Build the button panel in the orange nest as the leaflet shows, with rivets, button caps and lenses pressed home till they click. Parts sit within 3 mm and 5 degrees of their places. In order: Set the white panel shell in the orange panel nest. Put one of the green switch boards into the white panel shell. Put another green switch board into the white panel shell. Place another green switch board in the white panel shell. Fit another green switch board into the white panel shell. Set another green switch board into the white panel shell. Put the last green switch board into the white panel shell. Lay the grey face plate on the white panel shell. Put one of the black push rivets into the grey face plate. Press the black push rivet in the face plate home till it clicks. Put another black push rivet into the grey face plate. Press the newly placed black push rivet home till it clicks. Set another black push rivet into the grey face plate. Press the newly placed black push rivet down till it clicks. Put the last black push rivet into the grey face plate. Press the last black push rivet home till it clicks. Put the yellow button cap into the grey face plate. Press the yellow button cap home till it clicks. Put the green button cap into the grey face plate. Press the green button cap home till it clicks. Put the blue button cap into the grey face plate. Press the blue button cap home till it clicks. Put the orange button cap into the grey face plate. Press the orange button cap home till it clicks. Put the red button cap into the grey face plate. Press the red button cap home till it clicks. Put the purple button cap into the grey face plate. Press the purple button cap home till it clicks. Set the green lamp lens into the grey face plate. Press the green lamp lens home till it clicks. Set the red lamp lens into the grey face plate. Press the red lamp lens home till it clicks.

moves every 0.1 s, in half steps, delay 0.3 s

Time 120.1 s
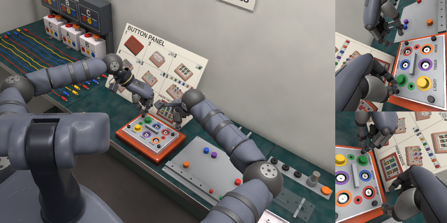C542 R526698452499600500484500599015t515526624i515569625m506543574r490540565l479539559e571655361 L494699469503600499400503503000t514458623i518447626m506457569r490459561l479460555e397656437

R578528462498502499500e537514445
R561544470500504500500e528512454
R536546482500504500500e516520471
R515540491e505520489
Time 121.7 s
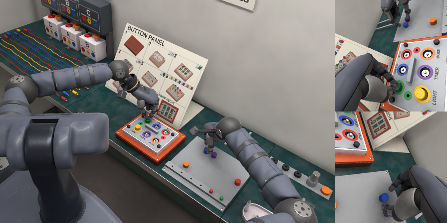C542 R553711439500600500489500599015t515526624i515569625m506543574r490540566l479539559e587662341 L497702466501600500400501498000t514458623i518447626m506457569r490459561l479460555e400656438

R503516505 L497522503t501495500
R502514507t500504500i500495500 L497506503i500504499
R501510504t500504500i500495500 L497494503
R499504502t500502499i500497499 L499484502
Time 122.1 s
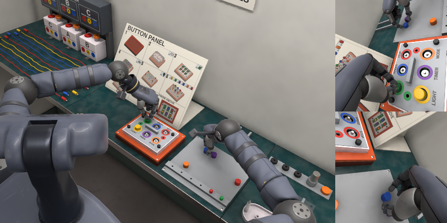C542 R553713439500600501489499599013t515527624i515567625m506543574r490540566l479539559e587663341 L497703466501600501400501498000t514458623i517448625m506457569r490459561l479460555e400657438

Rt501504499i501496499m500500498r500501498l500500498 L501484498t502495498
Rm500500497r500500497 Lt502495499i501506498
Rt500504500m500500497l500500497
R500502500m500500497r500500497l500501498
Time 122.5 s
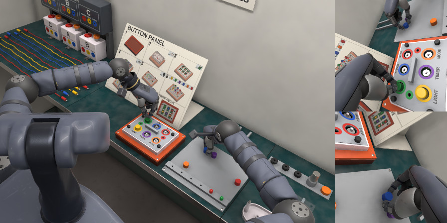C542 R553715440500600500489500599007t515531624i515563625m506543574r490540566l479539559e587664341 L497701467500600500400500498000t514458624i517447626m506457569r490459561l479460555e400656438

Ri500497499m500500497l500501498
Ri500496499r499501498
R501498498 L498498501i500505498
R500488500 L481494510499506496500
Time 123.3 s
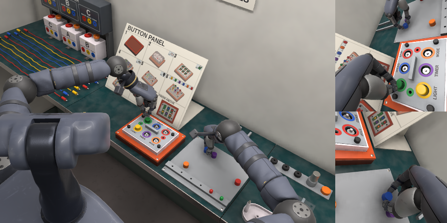C542 R553713439500600500489500599007t515531624i515562625m506543569r490541561l478540555e587664341 L494699468502600500400502501000t514457625i516447626m506457569r490459561l479460555e398656438

R437448527498496499500e474466545 L412500543501514490500
R419466535498496499500 L415502542499514489500
R411486539500496500500 L423504536498514491500t501496499i501504499
R409496539500496500500 L443508529500514492500t501497499i501504499
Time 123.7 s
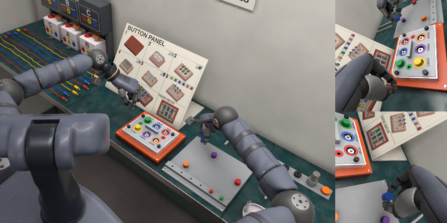C542 R547701442500600500487500599007t515531624i515562625m506543569r490541561l478540555e585659344 L478698476509600498401509511000t514458624i517447626m506457569r490459561l479460555e389658435

R412500537500496500500 L464512520500512494500
R412502537e442496555 L482508508499508496500
R414504538502496501500e442494549
R422508531 L500500500
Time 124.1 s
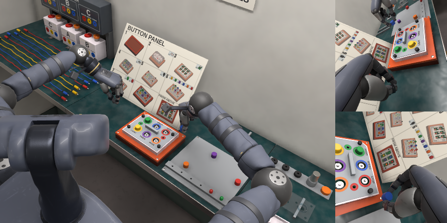C542 R527698451500600499484501599007t515531624i515562625m506543569r490541561l478540555e576655357 L463699484516599497404516521000t514457624i517446626m506457569r490459561l479460555e384661433

R438512525500496500500
R465516516
R486518507
R498512501502500501500
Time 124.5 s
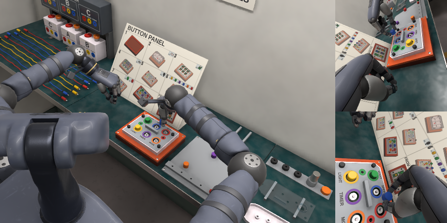C542 R509699458500600500481500598007t515531624i515562625m506543569r490541561l478540555e563655368 L461700484517598496404518523000t514458624i517447626m506457569r490459561l479460555e384662433

R501504498t501504499i500497500
Li500503499
hold
Rt501505499i501495499
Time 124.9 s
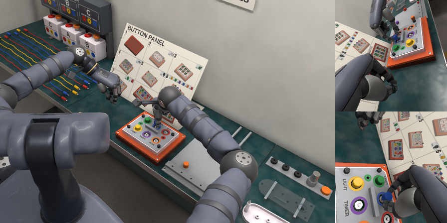C542 R506702460500600500480500598007t515531624i515562625m506543569r490541561l478540555e558657371 L462700484517598496404518523000t514458624i517447626m506457569r490459561l479460555e384662433

R502504501499500502500 Li501503499
R502510501498500501500
R502514501498500501500t500504499
R500514500t500503499i500497499
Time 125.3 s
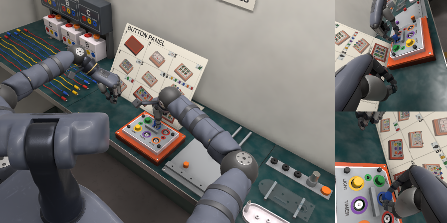C542 R506702460500600500480500598006t516532624i515563626m506543568r490541561l478540555e559657371 L462700484517598496404518523000t514458624i517446626m506457569r490459561l479460555e384662433

R501510498t500501500i500499500 Lt501498499
R501504498t500499500i500501500
Rt500498500i500502500
R500502500t500497500i500503500
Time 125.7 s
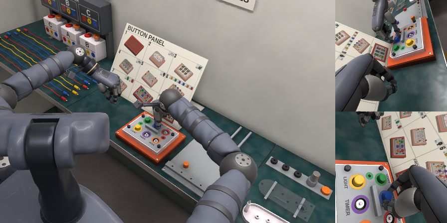C542 R506705460499600499480501598006t516532624i515563626m506543568r490541561l478540555e558659371 L462700484517598496404518523000t514457624i518446626m506457569r490459561l479460555e384662433

Rt500496500i499505500 Lt501497499
Rt500496500i499505500m500500502r500500502l500500502
Ri499505500r500499503l501499503
R500498500i500504500m500500502 L502498499
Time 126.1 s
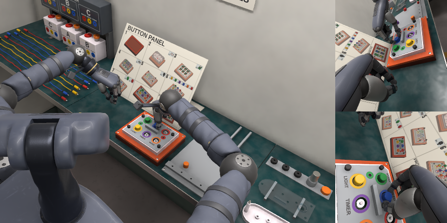C542 R506705460499600499480501598010t515529624i516564626m506543568r490541561l478540555e559659371 L462700484517598496404518523000t514458624i518446626m506457569r490459561l479460555e384662433

R500488500t500499500m500500502r500500502l500499502 L517494492501496504500
R503474497i500501500m500500502r500500502l500500502 L534490482500490506500
R516468479i500499500m500500502r500500502 L555490471500488508500
R529468458500498500500i500498500m500500502e545480470 L572494461502488509500e516486508
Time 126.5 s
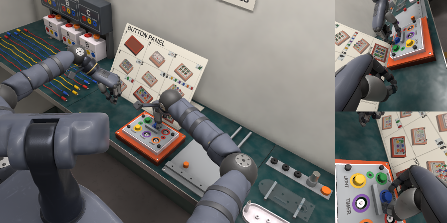C542 R506705460499600499480501598015t515526624i515569626m506543570r490540563l479539558e559659371 L462700484517598496404518523000t514458623i518446626m506457569r490459561l479460555e384662433

R545480437500496500500m500500502e564484452 L586496454502488507500e522486510
R555490423500496500500 L591496451500488506500e532490512
R558496418500496500500 L594498450500490508500e544486515
R559500416500496500500 L591500451500490508500
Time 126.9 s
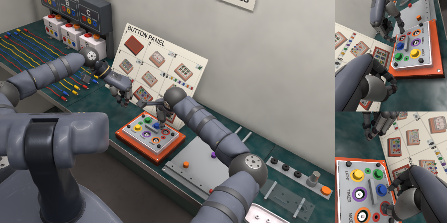C542 R511699454500600499479501598016t515525624i515569626m506543573r490540566l478539560e564656368 L475698477511599498402511514000t514458623i518446626m506457569r490459561l479460555e386660434

R559506416500496500500 L584502456502488507500
R556514419500496500500 L575504459502488507500
R547530431498494499500 L556508469500488506500
R536544447 L538512481500490506500
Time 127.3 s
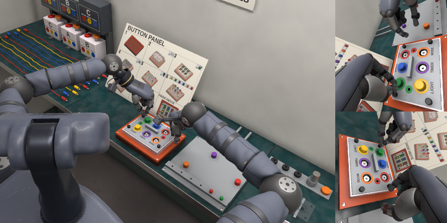C542 R522698438500600500477500597015t515525624i515569626m506543574r490540566l478539560e580655352 L493698467505600498400506507000t514458623i518446626m506457569r490459561l479460555e396657437

R522546471500496500500 L517510492501494504500
R509540488500496500500e506514483
R501522498
L498500499
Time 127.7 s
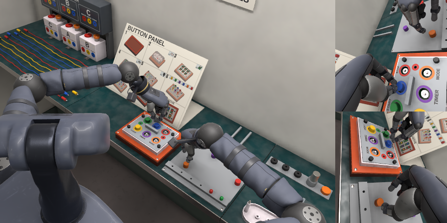C542 R533705422500600500473500596015t515525624i515569626m506543574r490540566l478539560e589659336 L506700460499600500400499498000t514458623i518446626m506457569r490459561l479460555e406655439

hold
hold
R500502500 L498504499
R499504502 L494512500
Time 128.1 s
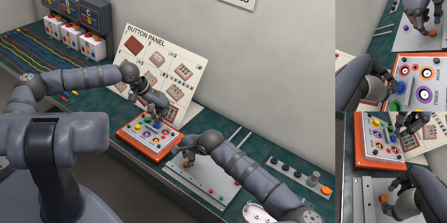C542 R533709421500600500472500596015t515525624i515569626m506543574r490540566l478539560e590661334 L506700460500600500400500498000t514458623i518446626m506457569r490459561l479460555e406655439

R499506502 L496518501
R501508502 L498522499
R501510502 L498530499500500500500
R501512502 L498536501i500503499
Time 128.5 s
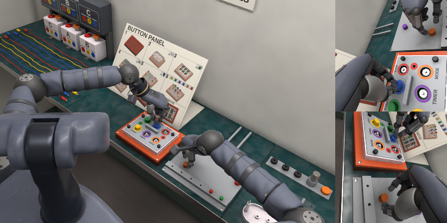C542 R533710421500600500472500596015t515525624i515569626m506543574r490540566l478539560e590662334 L506702460499600500400499498000t514458623i518446626m506457569r490459561l479460555e406655439

R501512504 L498538501i500503499
R501514504t500504500i500495500 L498536501t501495499e502504501
R501514504t500505500i500494500 L497520503t502494499i500503499
R501512504t500505500i500494500 L497504503i500503499
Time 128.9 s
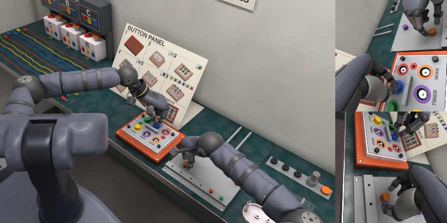C542 R533712421500600500472500596015t515525624i515569626m506543574r490540566l478539560e590663335 L506703460502600501400502497000t514459624i517448625m506457569r490459561l479460555e405657439

R501508504t500502499i500497499 L497492503
R499504502t500504499i500495499m500500498r500500498l500500498 L498484501i500504499
Rm500500497r500500497 L498484499t501495499
R501500498m500500497l501500497 Lt502494499
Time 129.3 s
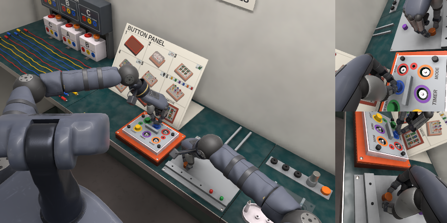C542 R534715422500600500472500596008t515530625i515563626m506543574r490540566l478539560e590664335 L506702460500600500400500498000t514458624i517448625m506457569r490459561l479460555e405655439

Rt500504499m500500497r500501498 Li501505498
Rr500501498l501501498
Rm500501498r500501498
hold
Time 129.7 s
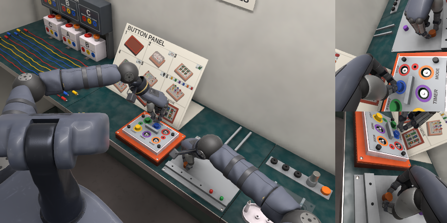C542 R534715422500600500472500596007t515530624i515562626m507543571r490540563l479539557e590664335 L505700460500600500400500498000t514458625i516447626m506457569r490459561l479460555e405654439

R500498500 L498498501
R500488500 L483494508499504498500t502496498
R498470501500498500500 L464488520500510494500
R490448506500492500500 L443490531500512492500t501496498
R480434513500486500500e500484508 L426494539500512492500i501505499e448508486
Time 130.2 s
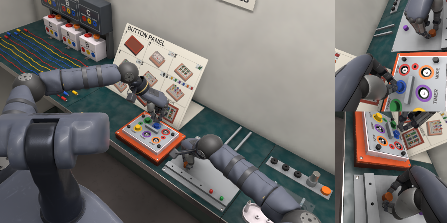C542 R534715422500600500472500596008t515530624i515562626m507544569r490541561l479540555e590664335 L505700460500600500400500498000t514457625i517446626m506457569r490459561l479460555e405654439

R457438532500484500500e477464548 L416498544498510493500
R434454549498484499500 L414500546498510493500
R420474560501484498500 L413502548498512491500
R418492561500486500500 L413502548500512492500t501496499i500504499
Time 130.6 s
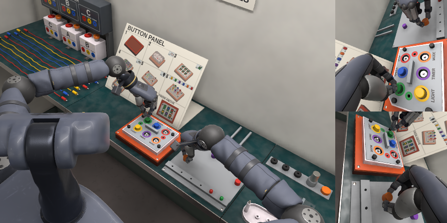C542 R532704423500600500467500594008t515530624i515562626m507544569r490541561l479540555e589661337 L494698466505600500400505506000t514458624i517447626m506457569r490459561l479460555e396656437

R426504555500486500500 L419504543500512494500e474504489
R439510544502486501500 L428504537500512494500e483498494
R462518525502490501500 L445506529500512494500e493506496
R485522511502494501500 L464510520500510494500e500510500
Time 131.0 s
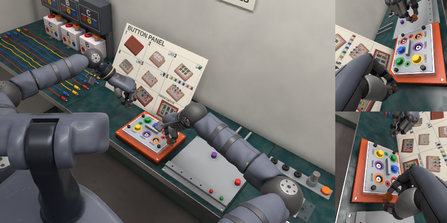C542 R517698434500600500457500590008t515530624i515562626m507544569r490541561l479540555e579656353 L477698476511599498401511513000t514458624i517447626m506457569r490459561l479460555e386660434

R497514503 L483508508
L496502501500502500500
Lt501496498i501503499
hold
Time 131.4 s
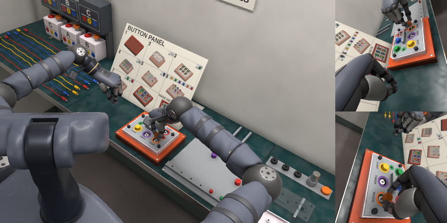C542 R506701442500600500448500586008t515530624i515562626m507544569r490541561l479540555e571658361 L462700484517598496404517522000t514458624i517447626m506457569r490459561l479460555e384661433

hold
R501504498501500502500 Li500501499
R501508498501500504500 Lt501496499i500500499
R501514498 Lt501497499i500499500m500500501r500500501l500500501
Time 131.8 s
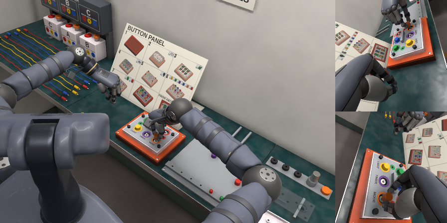C542 R506702442500600500448500586008t515530624i515562626m507544569r490541561l479540555e571659361 L461700484517598496404517523000t514459624i517449626m506457569r490459561l479460555e384661433

R500516500t500503500 Lt501497499m500500502l500501501
R500512500t500501500i500499500 Lt501497499m500500502r500500502l500501502
R500506500502500501500t500499500i500501500 Lm500500502
Rt500498500i500502500
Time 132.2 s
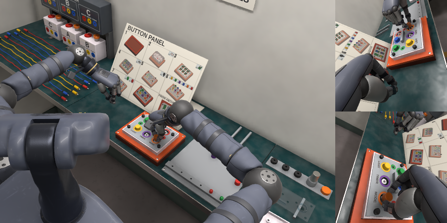C542 R506704442498600501448498586008t515530624i515562626m507544569r490541561l479540555e572660361 L462700484517598496404517523000t513460624i518450625m506457569r490459561l479460555e384661433

Rt500497500i500504500
Rt500496500
Rt500496500
Rt500496500
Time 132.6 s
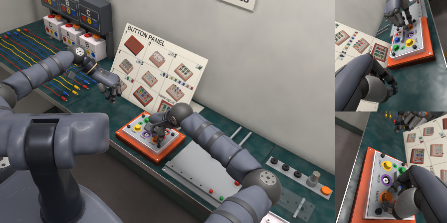C542 R506705442498600501448498586009t515529624i515563626m507544569r490541561l479540555e572661360 L461700484517598496404517523000t514461624i518450625m506457571r490459563l478461557e384661433

hold
Rt500497500
Li500498500
hold
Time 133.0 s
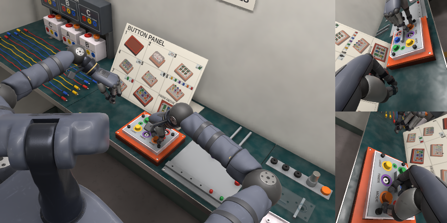C542 R506705442498600501448498586014t515526624i515566626m507544569r490541561l479540555e572661360 L461700484517598496404517523000t514461624i518450625m506457571r490459563l478461557e384661433

Ri500501499
hold
Rt501498500
hold
Ri500500501
Rt501499501
hold
Rt500498501m500499506r500499505l500499504
Rt500501500i500500499m500500502r500500502l500500502
Rm500500502r500500502l500500502
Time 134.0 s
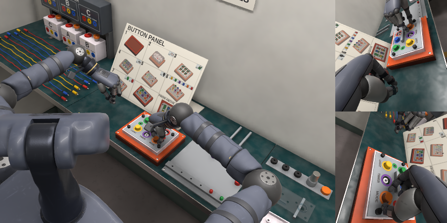C542 R506705442498600501448498586016t515525624i515567626m507544569r490541561l479540555e572662360 L461700484517598496404517523000t514461624i518450625m506457571r490459563l478461557e384661433

Rm500500502r500500502l500500501
Rr500500502
hold
Rt500500501l500500501
Lt501497498
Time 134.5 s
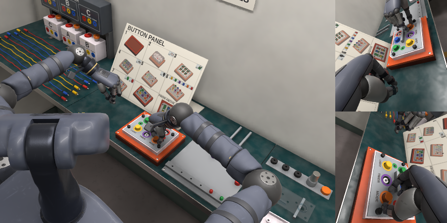C542 R506705442498600501448498586015t515526624i516567625m507544572r490541564l479540558e572661360 L462700484517598496404517523000t514461624i518450625m506457571r490459563l478461557e384661433

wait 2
R500488500t500499500i499501501 L513494489499496502500t501495499i501499500m500500499r500500499l501500499
R504476499 L529490475500492506500t501495499m500500498r500500498
R521468489500504500500e516478486 L546490458500490506500i500499500l500499498
R543468476500510500500e533476467 L560492445500490506500m500500498
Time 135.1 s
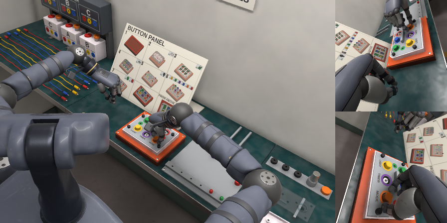C542 R506705442498600501448498586014t515526625i516567625m507543574r490541566l478539560e572661360 L461700484517598496404517523000t514461623i518450625m506457571r490459563l478461557e384661433

R567478464500512500500e546488450 L569496433500490506500
R584490456498512499500i500499499e551496439 L576498431500490506500
R588498455498512499500e550496432 L578498429500490506500t501496499
R588500455500512500500 L576500429500492506500
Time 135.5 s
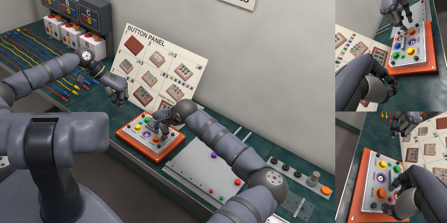C542 R511699440498600501451498587016t515525625i515569626m507543574r490541566l478539560e575657357 L471698476512599497402513516000t514461624i518450625m506457569r490459561l479460555e383659432

R588500455500512500500 L574500430500490506500e537482516
R589498453498512499500 L574500430500490506500i500498500
R589500453498512499500 L568500435501490504500t500497498i500498500
R588500455498512499500 L563504442501490504500i500498500m500500501
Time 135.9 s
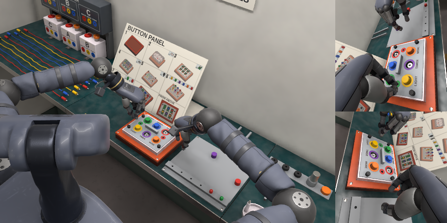C542 R530698430499600501460498592015t515526625i515568625m507543574r490541566l478539560e587657342 L487698460507600498401507510000t514461624i518450625m506457568r490459561l478460555e388658435

R588500455499514498500 L546508456500490506500t500496498
R588500455499514498500e520492424 L530512473500492506500t501496499m501500500
R588506455498512499500 L514508487
R584512456500512500500 L503502497500498500500m500500499
